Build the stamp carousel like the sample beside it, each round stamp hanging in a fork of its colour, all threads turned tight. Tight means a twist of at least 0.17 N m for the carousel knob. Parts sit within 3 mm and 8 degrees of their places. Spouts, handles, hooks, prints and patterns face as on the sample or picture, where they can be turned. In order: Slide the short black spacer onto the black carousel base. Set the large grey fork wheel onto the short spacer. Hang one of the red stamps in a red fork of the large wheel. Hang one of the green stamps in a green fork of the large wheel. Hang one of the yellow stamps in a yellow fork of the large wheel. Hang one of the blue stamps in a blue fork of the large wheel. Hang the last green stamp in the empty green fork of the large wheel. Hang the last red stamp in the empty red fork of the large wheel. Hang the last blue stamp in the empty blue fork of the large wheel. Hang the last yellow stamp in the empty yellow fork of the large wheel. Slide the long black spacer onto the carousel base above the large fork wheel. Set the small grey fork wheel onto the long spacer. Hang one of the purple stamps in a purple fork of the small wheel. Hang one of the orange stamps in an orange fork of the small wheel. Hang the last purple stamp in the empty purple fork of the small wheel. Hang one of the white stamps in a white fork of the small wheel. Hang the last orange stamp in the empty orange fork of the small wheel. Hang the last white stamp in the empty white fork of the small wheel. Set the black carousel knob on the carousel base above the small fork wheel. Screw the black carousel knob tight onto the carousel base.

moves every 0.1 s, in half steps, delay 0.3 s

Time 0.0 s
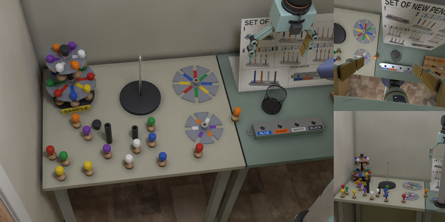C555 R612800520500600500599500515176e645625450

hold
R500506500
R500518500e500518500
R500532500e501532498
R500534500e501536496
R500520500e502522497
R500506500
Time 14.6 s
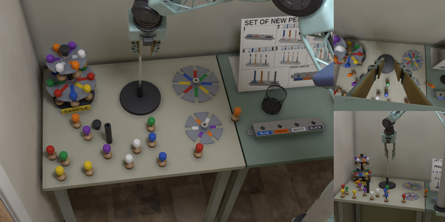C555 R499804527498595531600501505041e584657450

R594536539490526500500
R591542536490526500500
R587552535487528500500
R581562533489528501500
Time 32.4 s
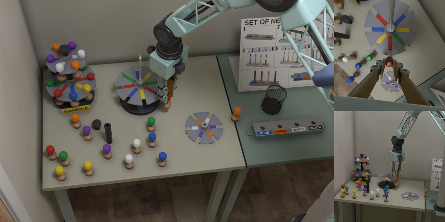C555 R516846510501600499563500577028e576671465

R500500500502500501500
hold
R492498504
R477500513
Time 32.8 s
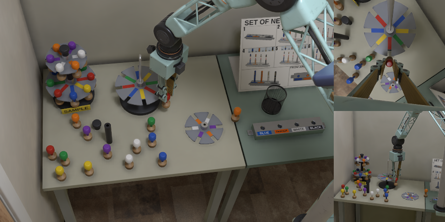C555 R517846510500600500563500577028e577671465

R465500521
R462502526
R467502520500502500500
R471502510502506501500
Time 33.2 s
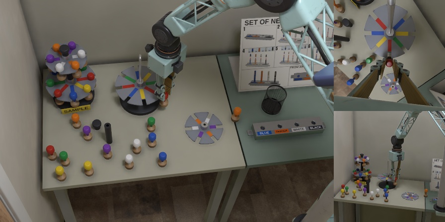C555 R513846512500600500563500577028e575673465

R480502499502510501500
R485502490502514501500
R488502486502516501500
R488500486500518503500
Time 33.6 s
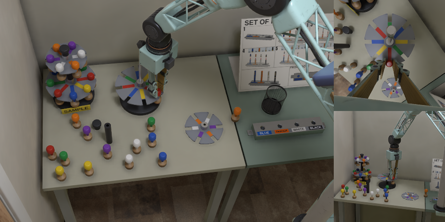C555 R507846515501600500566500575028e572677467

R487500487500518503500
R487502487500518500500
R487502487500516500500
R486502489500516500500
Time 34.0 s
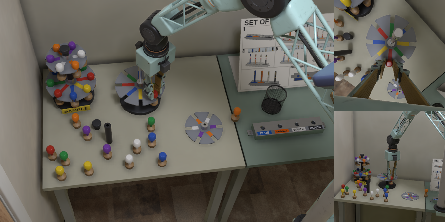C555 R504847513500600500574500567028e571677465

R485500490499518502500
R483500489497518500500
R485500490500518500500
R483500492500516500500
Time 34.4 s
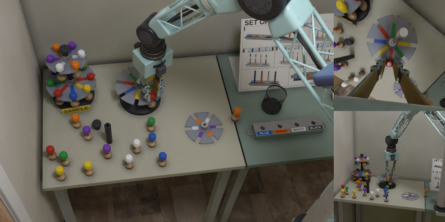C555 R502847510500600501582500557028e569677463

R483500492500516500500
R482502496499518502500
R484502495499518502500
R484502495500516500500
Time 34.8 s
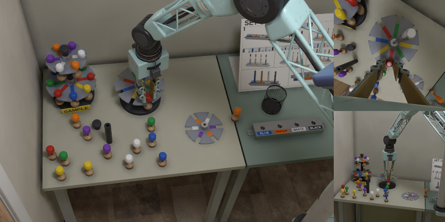C555 R498847508500600500589500545028e567679462

R488502496500512500500
R494504498502508501500
R502506501500504500513
hold
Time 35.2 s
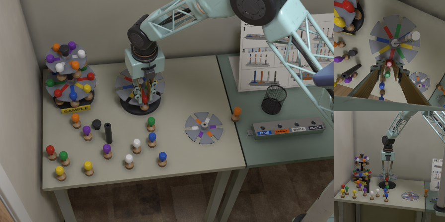C555 R495848507500600500594500535028e565680462

hold
hold
hold
hold
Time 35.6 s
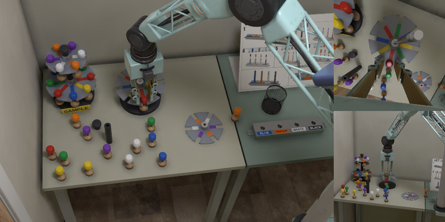C555 R495848507500600500594500533041e565680462

R500486500
R500474500
R501472498500496500500
R502484494500492500500
R507496485500484500500
